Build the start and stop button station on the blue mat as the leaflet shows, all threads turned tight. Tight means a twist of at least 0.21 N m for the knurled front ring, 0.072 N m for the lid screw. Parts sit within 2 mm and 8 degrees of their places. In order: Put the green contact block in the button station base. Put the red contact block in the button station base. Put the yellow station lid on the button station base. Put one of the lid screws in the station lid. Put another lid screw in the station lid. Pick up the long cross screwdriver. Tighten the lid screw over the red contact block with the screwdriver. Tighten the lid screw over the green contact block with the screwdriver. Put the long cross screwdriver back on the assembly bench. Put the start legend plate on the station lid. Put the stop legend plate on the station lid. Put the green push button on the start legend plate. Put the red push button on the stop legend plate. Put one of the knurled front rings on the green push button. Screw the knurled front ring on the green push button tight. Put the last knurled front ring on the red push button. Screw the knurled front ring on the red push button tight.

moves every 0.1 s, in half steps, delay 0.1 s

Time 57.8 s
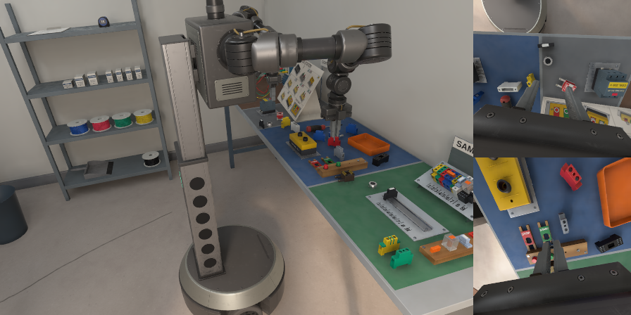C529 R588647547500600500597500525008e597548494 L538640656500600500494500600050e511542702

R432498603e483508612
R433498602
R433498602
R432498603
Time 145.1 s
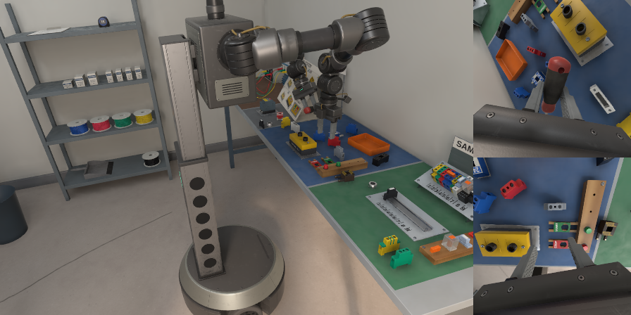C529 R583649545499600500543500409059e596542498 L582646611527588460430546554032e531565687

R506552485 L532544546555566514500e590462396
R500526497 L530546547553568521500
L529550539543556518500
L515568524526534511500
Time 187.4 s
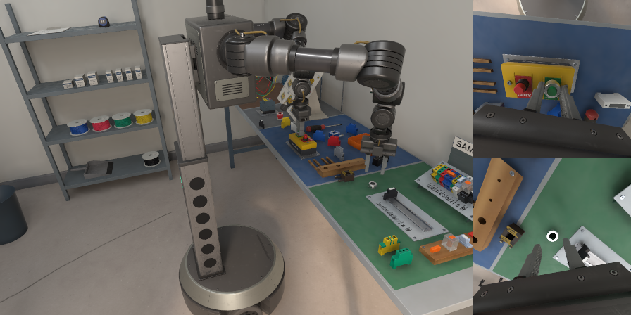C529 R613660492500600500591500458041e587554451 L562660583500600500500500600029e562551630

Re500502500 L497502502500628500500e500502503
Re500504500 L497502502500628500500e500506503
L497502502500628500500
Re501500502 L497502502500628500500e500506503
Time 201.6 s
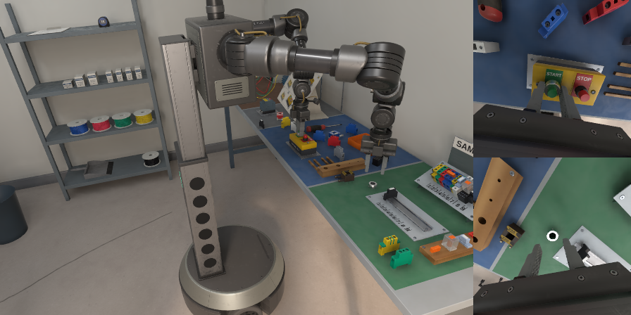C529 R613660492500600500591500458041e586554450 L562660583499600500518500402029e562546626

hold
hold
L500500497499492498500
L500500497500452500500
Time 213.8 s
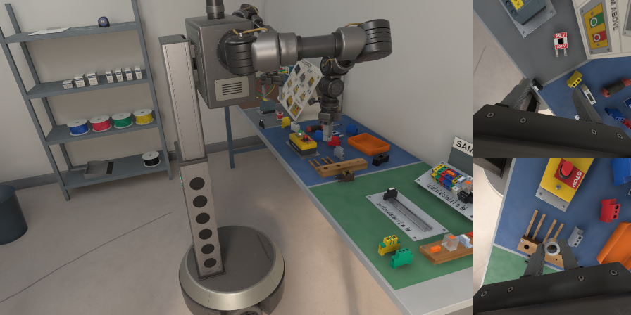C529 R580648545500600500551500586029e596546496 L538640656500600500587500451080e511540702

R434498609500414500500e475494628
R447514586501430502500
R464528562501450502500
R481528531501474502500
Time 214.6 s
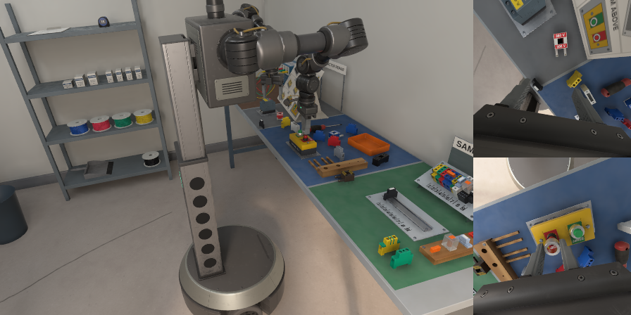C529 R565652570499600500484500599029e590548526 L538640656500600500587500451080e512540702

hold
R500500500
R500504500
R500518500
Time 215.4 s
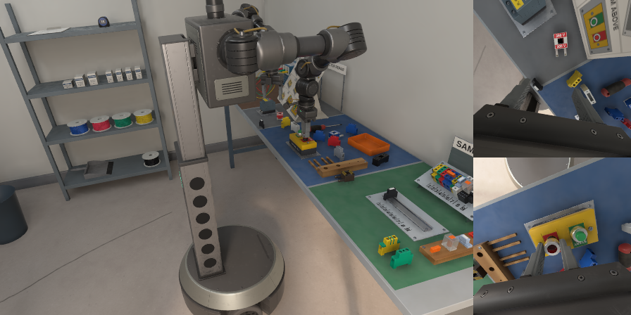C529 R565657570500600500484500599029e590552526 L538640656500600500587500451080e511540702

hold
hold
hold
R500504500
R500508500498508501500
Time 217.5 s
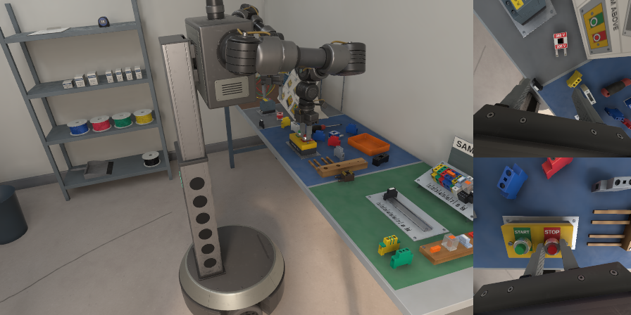C529 R566659570500600500537500407029e591564521 L538640656500600500587500451080e511540702

R497504500500630500500e498500507
R497504500498630501500
R497504500498630501500e499496506
R497504500500630500500
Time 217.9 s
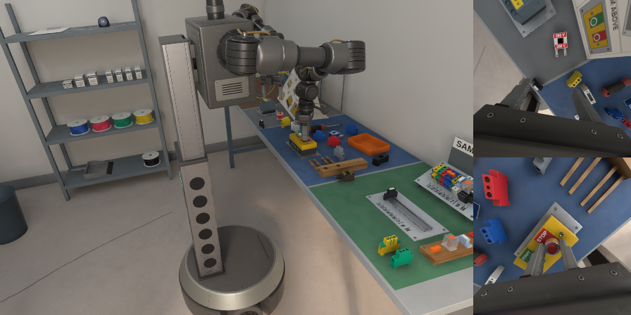C529 R566659569501600500453500412029e591564522 L538640656500600500587500451080e511540702

R497504500500630500500e500498503
R497504500500630500500e500498503
R498504501500630500500
R498504501501630502500e499508498
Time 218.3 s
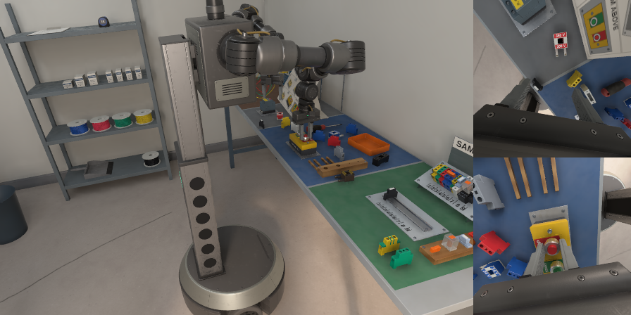C529 R566660569501600499402500480029e591563522 L538640656500600500587500451080e511540702

R498504501501632502500e498504501
R498504501500622500500
R498504501500582500500
R498502501501536502500
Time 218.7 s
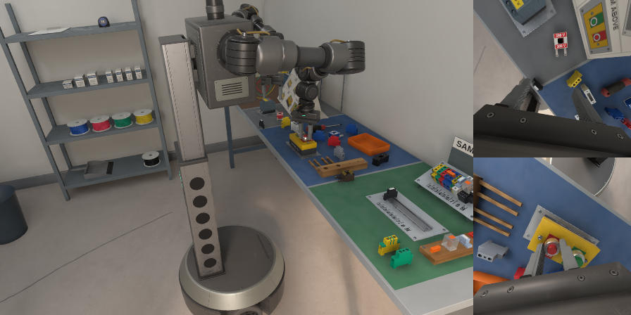C529 R565660569500600499421500562029e591564522 L538640656501600500587500451080e511540702

hold
hold
R498502501500500500510
R498502501500500500508
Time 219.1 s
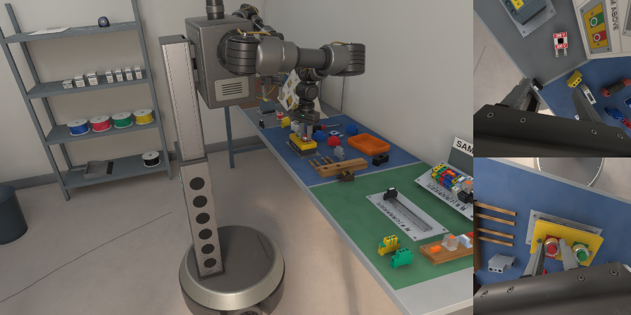C529 R565660569500600499432500573029e591566521 L538640656500600500587500451080e511540702

hold
hold
R500500500500492500500
R500500500500452500500
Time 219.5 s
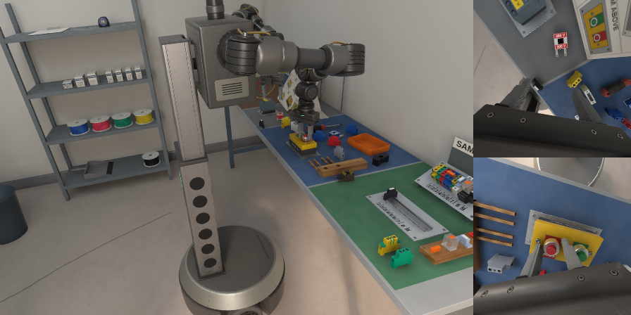C529 R565660570500600499432500573037e590566521 L538640656500600500587500451080e511540702

R500498500500408500500e502476509
R502498499500384500500
R502498499500376500500
R500500500500376500500e500470513
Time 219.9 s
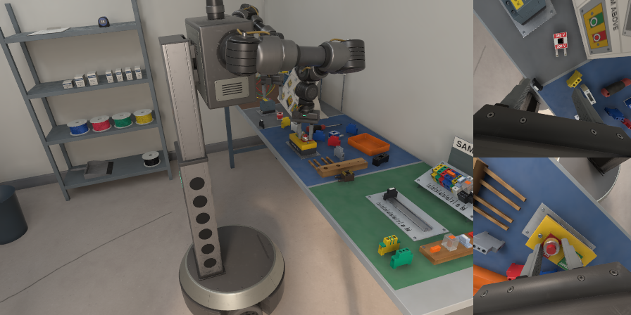C529 R565660570500600499405500531037e591562523 L538640656500600500587500451080e511540702

R500500500501376502500
R500500500500374500500
R500500500500376500500
R499498498500376500500e494472519
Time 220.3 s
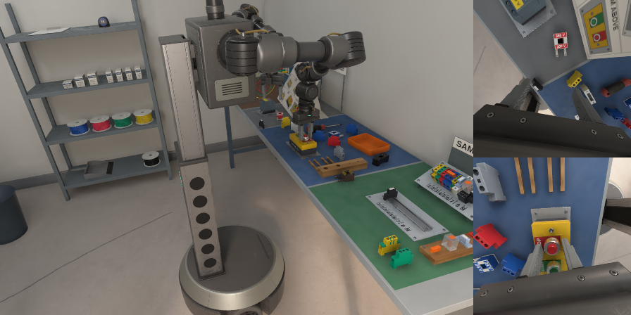C529 R565660570500600500414500449037e590557525 L538640656500600500587500451080e511540702

R500498500500376500500
R500500500500374500500
R500500500500376500500
R499500498500374500500e498492504 Le498500501
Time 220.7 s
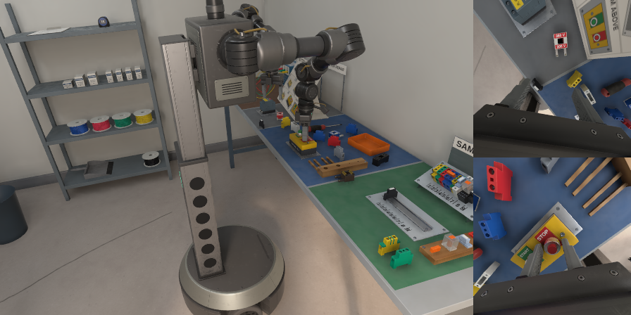C529 R565660570501600500481500402037e589552528 L538640656500600500587500451080e511540702

R500498500500376500500
R500500500501374502500e502504493 Le498500501
R500500500500376500500
R499502498500376500500e502506493 Le500500500
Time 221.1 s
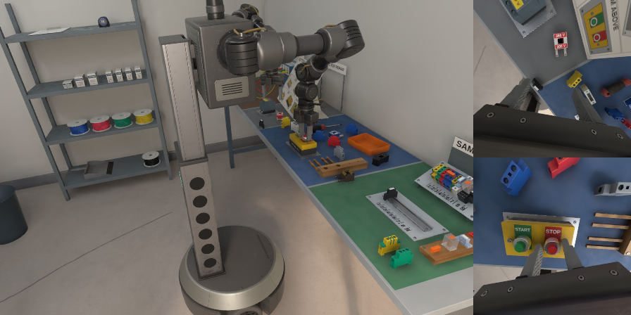C529 R565660570500600500562500422037e589550529 L538640656501600500587500451080e511540702

R500500500500374500500
R500500500501376502500e502502496 Le500502500
R500498500500374500500e500500497 Le500500500
R499500498500376500500
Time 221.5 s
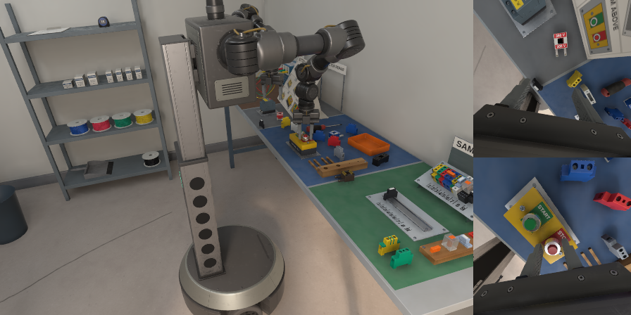C529 R565660570500600500600500495037e589550529 L538640656500600500587500451080e511540702

R500500500500374500500e500502497 Le500498500
R500500500500376500500
R500500500500384500463e502508493 Le500498500
R500500500500422500500
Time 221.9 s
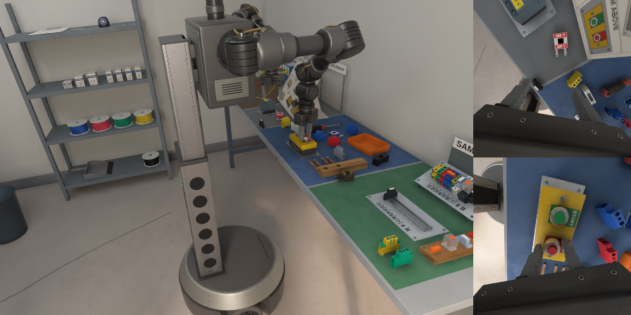C529 R565660570500600500570500571037e589551529 L538640656500600500587500451080e511540702

hold
R502498499500494500500
hold
R502498499500500500500
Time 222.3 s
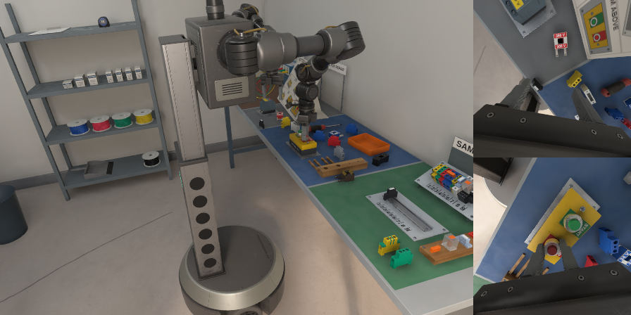C529 R565660570499600500542500591029e589551529 L538640656500600500587500451080e511540702

R502498499500508500500
R500498500500548500500
R500500500500592500500
R500500500500620500500
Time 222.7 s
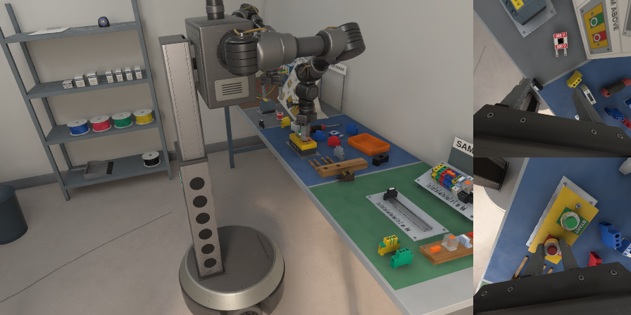C529 R565660570500600500559500581029e589552528 L538640656500600500587500451080e511540702

R500500500500626500500
R499500498500626500500
R499500498500626500500
R499500498500626500500
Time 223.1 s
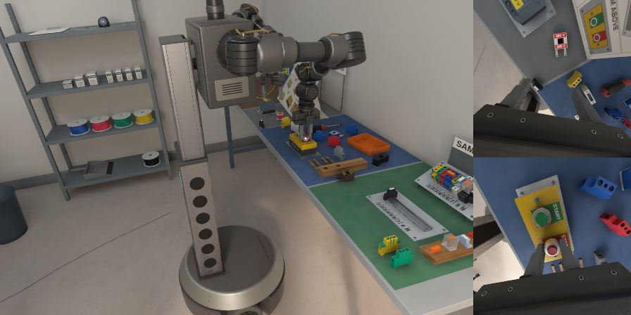C529 R565660570500600500600500509029e590558524 L538640656500600500587500451080e511540702

R499500498500626500500
R499500498500628500500
R499500498500628500500e498522494
R497500500500626500500e500502500
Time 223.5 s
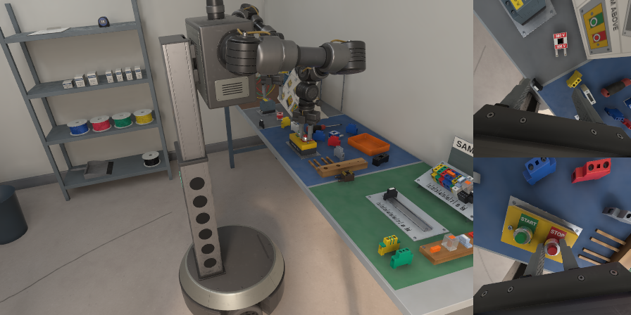C529 R566660570500600501572500430029e591564521 L538640656500600500587500451080e511540702

R497500500500626500500e499494506
R497500500500626500500
R497500500500626500500e500498503
R496500501500626500500
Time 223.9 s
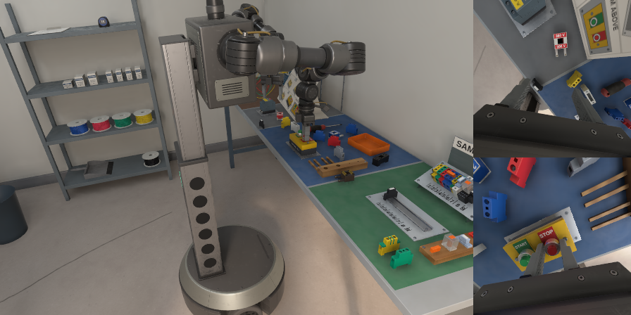C529 R566660569501600500494500400029e591565521 L538640656500600500587500451080e511540702

R496500501500626500500e499494506
R496500501500626500500e500496503
R497500502500626500500
R497500502500626500500e500498503
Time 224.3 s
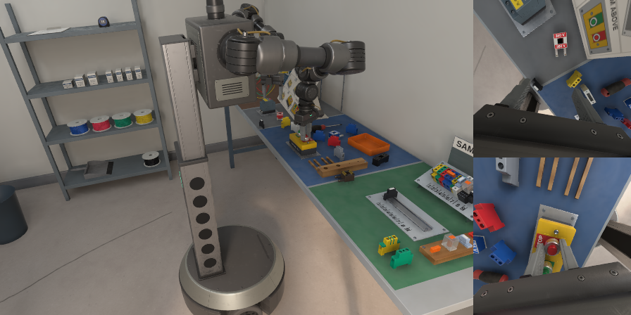C529 R566660569501600499420500439029e591564522 L538640656500600500587500451080e512540702

R497500502501628502500
R497500502501626502500e502496499
R500500503500626500500e502496499
R500500503500626500500
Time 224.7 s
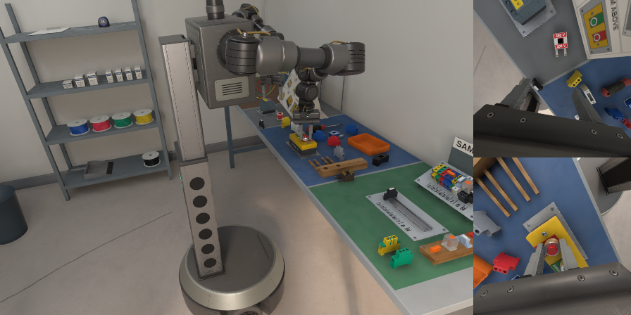C529 R565660569500600499402500521029e590565522 L538640656500600500587500451080e511540702

R500500503500620500500e502512489
R500498503500578500500
R500498503500534500500
hold
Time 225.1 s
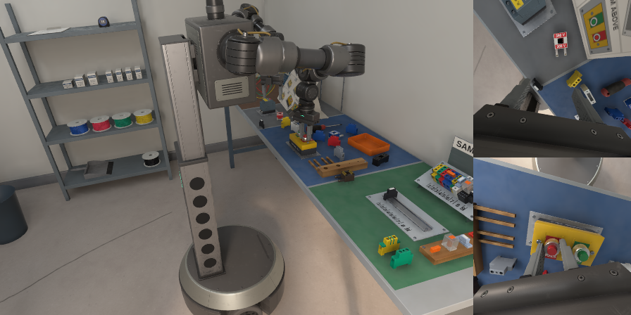C529 R565660569499600499436500577029e590566521 L538640656500600500587500451080e511540702

hold
R501498502502500499510
R501498502502500499508
hold
hold
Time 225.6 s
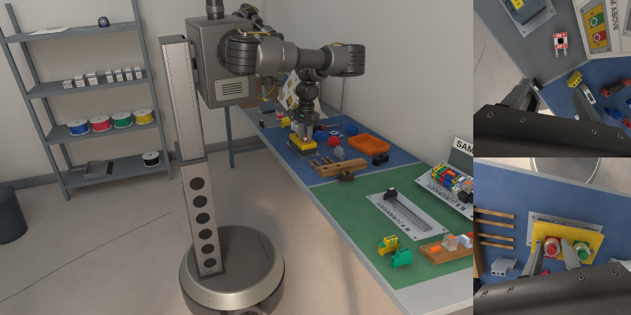C529 R565660570500600500437500578039e591566521 L538640656500600500587500451080e511540702

R500500500500492500500
R499500498500452500500
R499500498500406500500
R500500500500380500500
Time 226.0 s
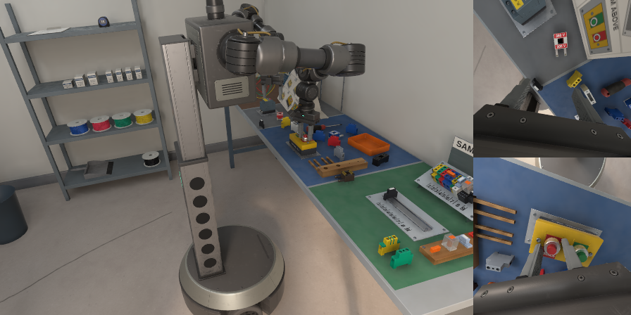C529 R565660569500600500423500564037e591566521 L538640656500600500587500451080e511540702

R500500500500374500500e499472516
R500500500500374500500
R500500500500374500500
R500500500500374500500e497470517
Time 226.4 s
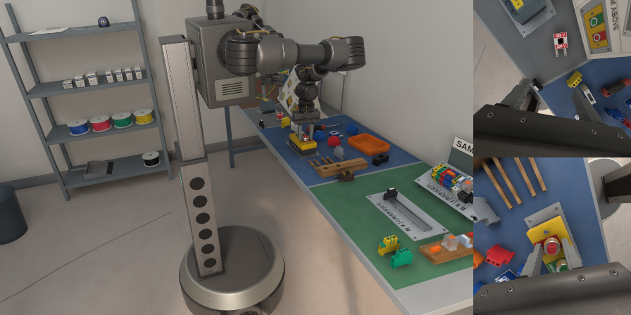C529 R565660570500600500401500484037e591561523 L538640656500600500587500451080e511540702

R500500500500374500500
R500498500500374500500
R500498500500376500500
R499500498500374500500e495470516
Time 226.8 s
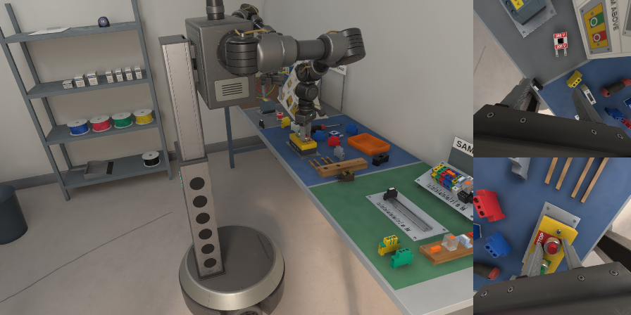C529 R565660570500600500448500415037e590556526 L538640656500600500587500451080e511540702

R500500500500372500500
R500500500500374500500e498488507 Le502500499
R500498500500374500500
R499500498500374500500e502504493 Le502500499
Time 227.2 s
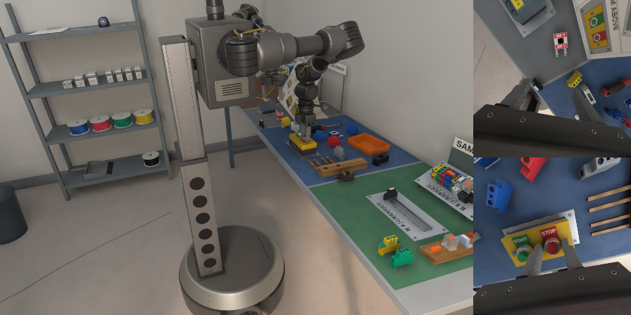C529 R565660570500600500531500405037e589551529 L538640656500600500587500451080e511540702

R500500500500374500500
R500500500501376502500e502502496 Le500500500
R502500499500372500500e502500496 Le500498500
R500500500500372500500
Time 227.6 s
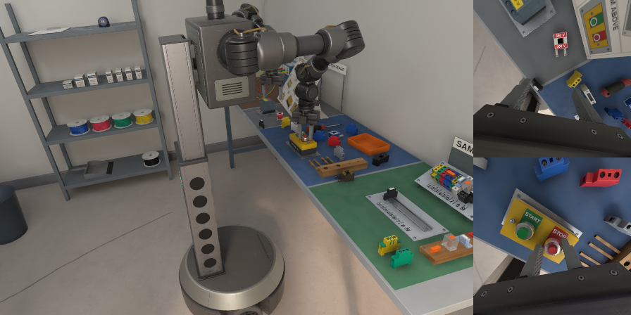C529 R565660570500600500592500461037e589551529 L538640656500600500587500451080e511540702

R500500500500374500500e500502497 Le500498500
R500498500500374500500
R499500498500374500500e502506493 Le500500500
R500500500500374500500
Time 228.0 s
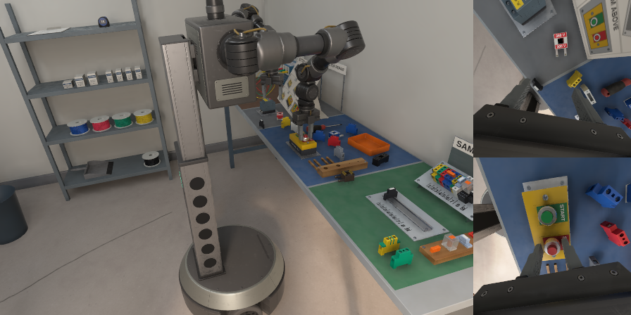C529 R565660570500600500589500545037e589551529 L538640656500600500587500451080e511540702

R500500500501382502463e500500500
R500500500500422500500
R499500498500466500500
hold
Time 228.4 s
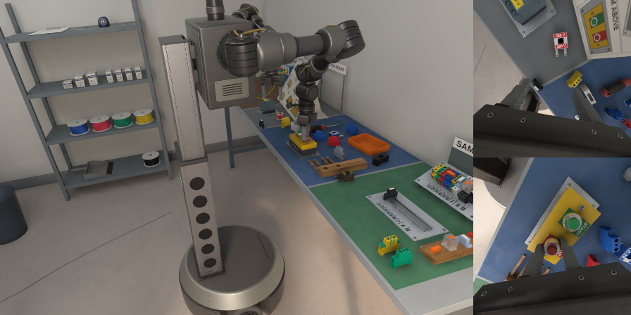C529 R565660570500600500543500590029e589550529 L538640656500600500587500451080e511540702

hold
hold
R500498500500508500500
R500498500500548500500
R500498500500592500500
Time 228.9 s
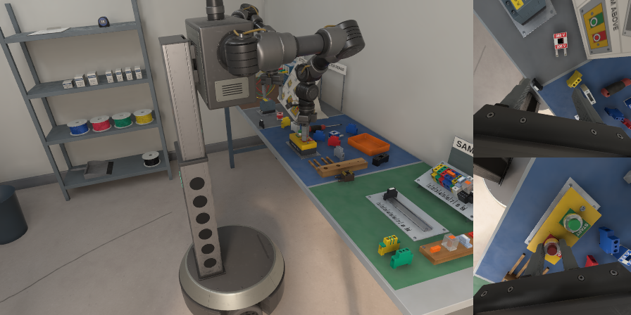C529 R565660570500600500543500590029e589550529 L538640656500600500587500451080e511540702

R500498500500618500500
R500498500500626500500
R500498500500626500500
R499498498500626500500
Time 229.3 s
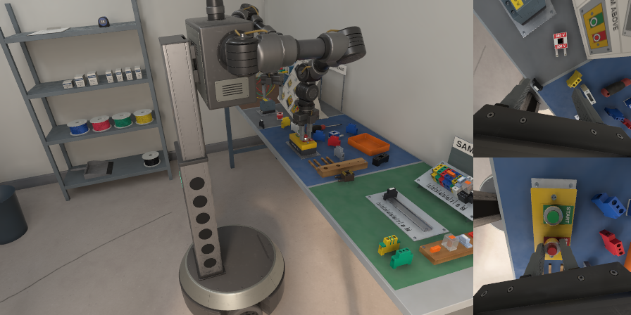C529 R565660570500600500592500540029e590555526 L538640656500600500587500451080e511540702

R499498498500628500500
R499498498500628500500
R499498498500626500500
R497498500500626500500e498524491
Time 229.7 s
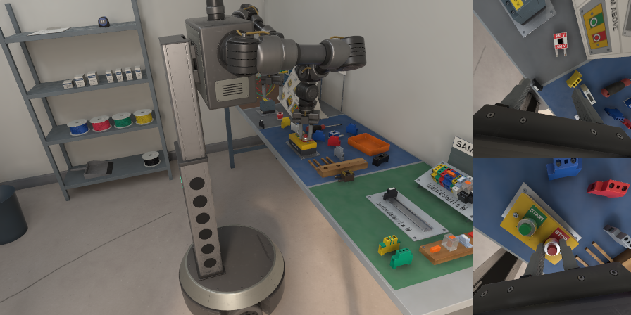C529 R566660570500600500590500456029e591561523 L538640656500600500587500451080e511540702

R497498500500626500500
R497498500500628500500e500498500
R497498500500626500500
R497498500500626500500e500498503
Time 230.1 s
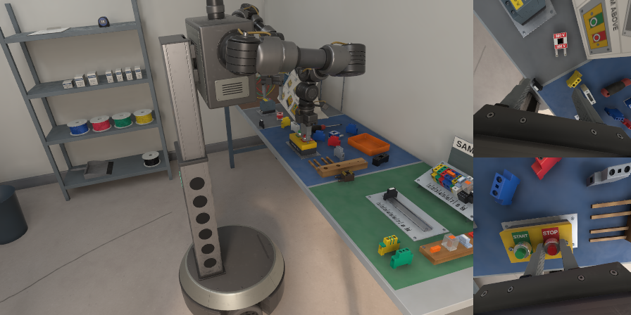C529 R566660570500600500526500403029e591565521 L538640656500600500587500451080e512540702

R497498500500628500500e499494506
R497498500500626500500
R498498501500628500500e500496503
R498498501500628500500e498502504
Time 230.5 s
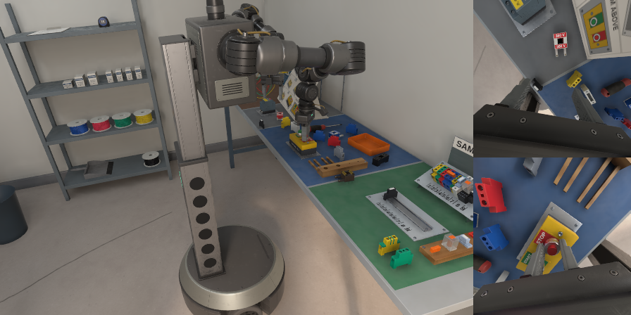C529 R566660569500600500443500418029e591565522 L538640656500600500587500451080e512540702

R498498501500626500500e498502504
R498498501500626500500e500496503
R498498501500626500500
R498498501500626500500e499512496
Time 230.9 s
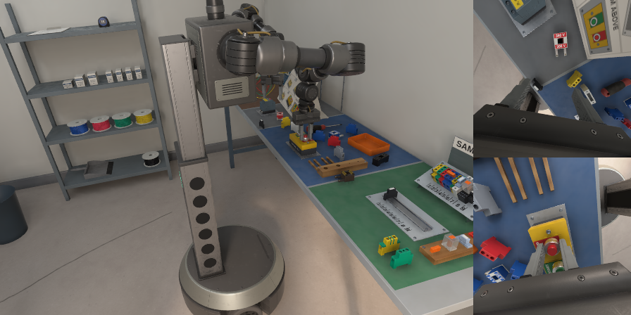C529 R566660569500600499401500489029e590565522 L538640656500600500587500451080e512540702

R498498501500628500500e500504497
R498498501500620500500e502496499
R498498501500580500500
hold
